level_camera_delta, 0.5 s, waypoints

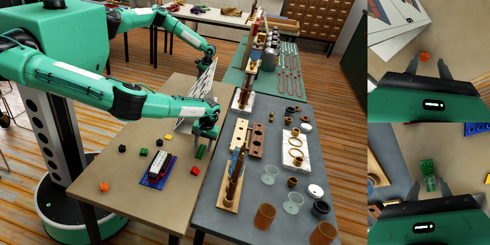R 143 727 812, -1 100 0, -95 -1 32, 50. L 167 700 1413, -16 98 -10, -52 0 86, 50. Base. Camera 1475, 5 59 81, 100 -8 0

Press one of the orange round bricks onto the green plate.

R500500500 L507514494500502499500 B500500500
